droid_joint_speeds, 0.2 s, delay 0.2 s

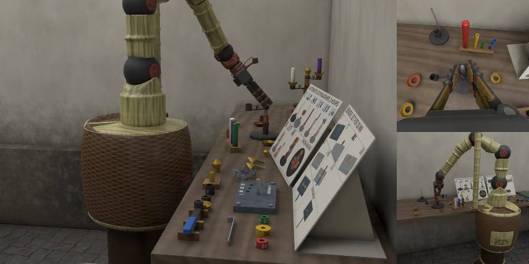R joints -79 -1 54 87 111 -34 112, 296 569 157, 59 27 -76, 41 -91 0, 23. Torso joints 262. Camera 945 -1457 499, -42 88 -22, 90 43 -1

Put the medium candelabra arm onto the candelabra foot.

[0.00, 0.02, 0.04, -0.03, -0.05, 0.01, 0.06, 1.00, 0.000]
